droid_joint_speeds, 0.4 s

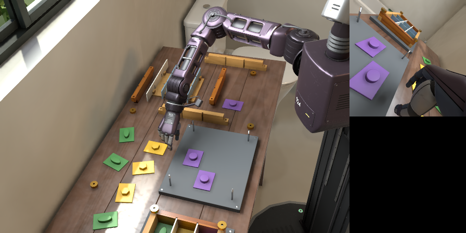R joints 93 54 -122 100 98 -23 -17, 494 -169 65, 0 1 -100, 58 81 1, 26, tips 13 13 105, 13 66 105, 6 37 62, -8 34 55, -18 33 50. Torso joints 688. Base. Camera 615 807 1076, -10 -74 -67, -98 20 -7

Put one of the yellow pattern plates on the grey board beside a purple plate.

[-0.05, -0.14, -0.08, -0.44, -0.58, 0.10, 1.15, 0.68, 0.000, 0.000, 0.000, 0.000, 0.000, 0.000, 0.000, 0.000, 0.000, 0.000, -0.002, 0.001, 0.000, 0.000, 0.000, 0.000, 0.000, 0.000, 0.000]
